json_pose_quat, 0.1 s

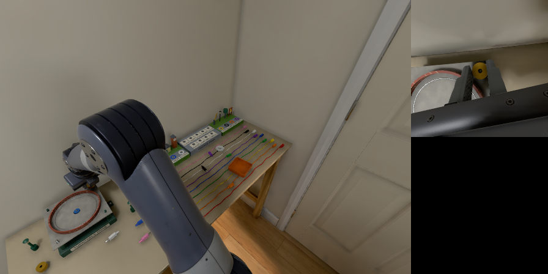R 618 136 869, 46 11 -88, 22 -98 -1, 24. Base. Camera 5 96 1428, 59 -52 -62, -66 -75 0
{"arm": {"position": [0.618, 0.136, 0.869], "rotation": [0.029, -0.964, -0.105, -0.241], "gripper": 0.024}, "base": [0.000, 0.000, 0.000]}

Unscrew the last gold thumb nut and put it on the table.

{"arm": {"position": [0.618, 0.136, 0.868], "rotation": [0.060, -0.939, -0.244, -0.237], "gripper": 0.014}}
